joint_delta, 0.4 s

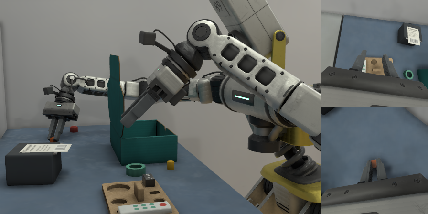R joints 79 50 -64 53 -78 79 -55, 608 -355 26, 33 47 -82, 82 -57 0, 13. L joints 89 61 -56 115 -104 84 37, 499 236 192, 68 -18 -71, -26 -97 0, 44. Torso joints 231. Base. Camera 674 945 329, -32 -94 -16, -95 32 0

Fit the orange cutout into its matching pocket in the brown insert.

R521501501499496516515487 L499501500501500499500500 B500500500
